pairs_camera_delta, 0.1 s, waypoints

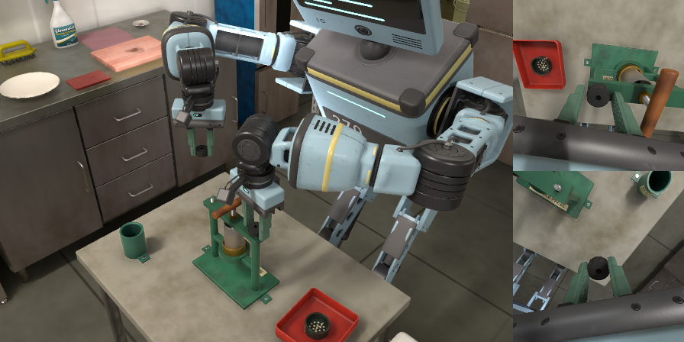R -126 -49 1101, -1 79 61, -100 -3 2, 28. L 0 112 958, 0 80 60, -60 -48 64, 41. Base. Camera 857, 0 -80 -60

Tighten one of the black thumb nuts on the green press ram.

R: position x=+0 y=+0 z=+0 rotation rx=-0.2 ry=+0.4 rz=+0.3 grip=-28 | L: position x=+0 y=+0 z=+0 rotation rx=+0.1 ry=-31.1 rz=-23.3 | base forward=+1 left=+0 turn_left=+0.0
